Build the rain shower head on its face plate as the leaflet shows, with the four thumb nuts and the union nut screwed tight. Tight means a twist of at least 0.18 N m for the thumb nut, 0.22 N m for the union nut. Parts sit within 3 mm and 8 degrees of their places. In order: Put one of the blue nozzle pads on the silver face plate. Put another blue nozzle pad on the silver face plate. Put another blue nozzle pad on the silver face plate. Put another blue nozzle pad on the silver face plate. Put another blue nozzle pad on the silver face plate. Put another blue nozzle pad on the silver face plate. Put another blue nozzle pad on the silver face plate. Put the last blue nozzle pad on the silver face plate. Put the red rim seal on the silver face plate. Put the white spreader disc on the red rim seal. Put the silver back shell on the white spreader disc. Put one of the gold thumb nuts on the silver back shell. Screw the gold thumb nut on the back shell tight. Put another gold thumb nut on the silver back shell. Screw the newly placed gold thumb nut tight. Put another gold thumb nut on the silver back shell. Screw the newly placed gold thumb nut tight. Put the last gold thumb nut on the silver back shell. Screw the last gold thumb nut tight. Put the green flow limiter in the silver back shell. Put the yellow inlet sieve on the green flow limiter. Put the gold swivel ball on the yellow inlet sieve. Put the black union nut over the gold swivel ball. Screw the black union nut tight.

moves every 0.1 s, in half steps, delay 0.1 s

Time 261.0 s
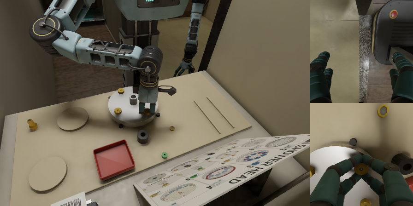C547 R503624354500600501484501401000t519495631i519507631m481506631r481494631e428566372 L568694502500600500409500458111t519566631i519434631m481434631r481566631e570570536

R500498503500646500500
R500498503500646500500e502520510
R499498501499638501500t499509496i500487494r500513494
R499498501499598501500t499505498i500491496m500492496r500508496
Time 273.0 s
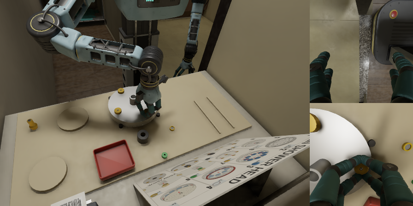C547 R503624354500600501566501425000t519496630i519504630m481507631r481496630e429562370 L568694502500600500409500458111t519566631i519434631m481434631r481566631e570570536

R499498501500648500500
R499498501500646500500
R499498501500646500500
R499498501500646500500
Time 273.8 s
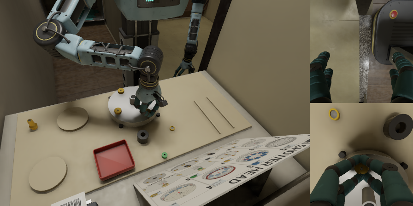C547 R503624354500600500414500450000t519494631i519504630m481508631r481499629e429569373 L568694502500600500409500458111t519566631i519434631m481434631r481566631e570570536

R500498503499552501500t500506497i500493496m500490496r500506497
Rt499508496i500492495m500487494r500507496
Rt499510495i500491495m500485493r500508495
R501500501500500500500t499510496
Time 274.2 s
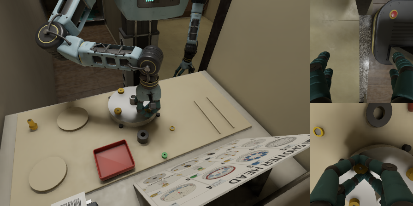C547 R503624354500600500402500480000t519494631i519502629m481510632r481499629e429572375 L568694502500600500409500458111t519566631i519434631m481434631r481566631e570570536

hold
Rr500508496
Rt500509496i500492496m500485493r500507496
R501498501t500503498i500499499m500492496r500500499
R500496503500494500500t500490500i500513502m500505499r500485502
R499498504500454500500t499481500i500523502m500514499r500475502
R496498507500410500500t499480500i500526502m500514500r500473503e490480491
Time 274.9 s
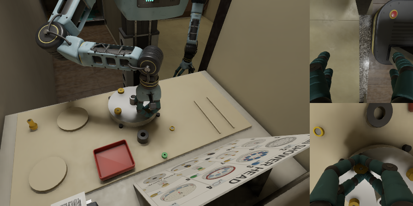C547 R503624354500600500402500479000t519492631i519502629m481512631r481499628e429572375 L567694502500600500409500458111t519566631i519434631m481434631r481566631e570570536

R488500511500378500500t500488500i500521500m500511500r500478501e482472490
R479500508500364500500t500496500i500508500r500492500
R476500503500362500500i500501500r500499500
R477500496500368500500
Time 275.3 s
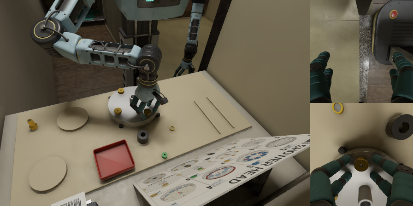C547 R501624355500600500433500426038t519473631i519528631m481525631r481472631e427568373 L568694502500600500409500458111t519566631i519434631m481434631r481566631e570570536

R486498495500408500500
R493498496501452499500i500499500
hold
hold
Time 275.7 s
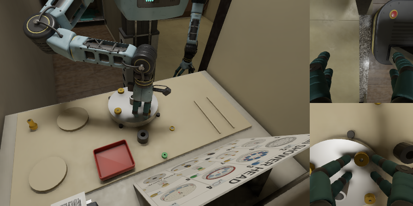C547 R498624355501600500488500401037t518473631i519526631m481526631r481474631e424565373 L568694502500600500409500458111t519566631i519434631m481434631r481566631e570570536

hold
R499500501
Rt500506500i500494500m500494500r500506500
R499500501499500501500t500512500i500488500m500488500r500512500
Rt500512500i500488500m500488500r500512500
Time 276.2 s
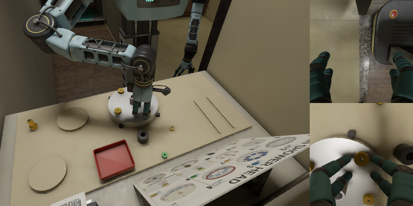C547 R498624355501600500489500401034t518475631i519525631m481525631r481475631e424565373 L568694502500600500409500458111t519566631i519434631m481434631r481566631e570570536

Rt500504498i500494498m500494498r500506498
Rt500514494i500478490m500481491r500519491
Rt500524487i500463478m500469480r500531480
R499500501500504500500t500528484i500458472m500468476r500532477
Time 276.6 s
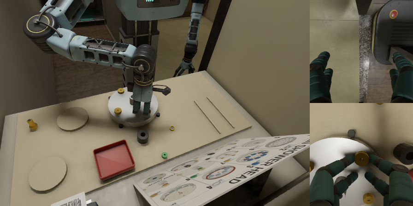C547 R498624355500600500489500401022t518481631i519519631m481511629r481489629e424565373 L568694502500600500409500458111t519566631i519434631m481434631r481566631e570570536

R500498503500514500500t500530484i500457471m500472480r500528480
R502498504500528500500
R503498505500538500500
R503498505501542499500
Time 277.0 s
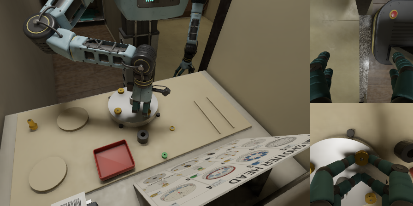C547 R498625355500600500482500402019t518483630i519518631m481505626r481495626e424565373 L567694502500600500409500458111t519566631i519434631m481434631r481566631e570570536

R503498505500542497500
R503498505500542500500
R502498507500544500500
R503498505500542500500e504500498
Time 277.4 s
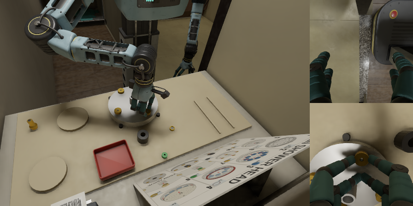C547 R499625356500600500459500409019t518483630i519518631m481505626r481495626e424567374 L568694502500600500409500458111t519566631i519434631m481434631r481566631e570570536

R502498504500530500500
hold
hold
hold
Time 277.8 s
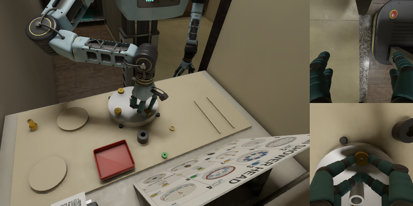C547 R499624357500600500443500418019t517483630i519518631m481505626r481495626e425567374 L568694502500600500409500458111t519566631i519434631m481434631r481566631e570570536

hold
Rt501515494i500475489m500485491r500515491
R497494500t500501500i500501500m500499500r500501500
R497484500t500498500i500502500m500502500r500498500
R499470501t500500499i500501500m500500499r500500499
R500448500t500499499i500502499m500502499r500498499
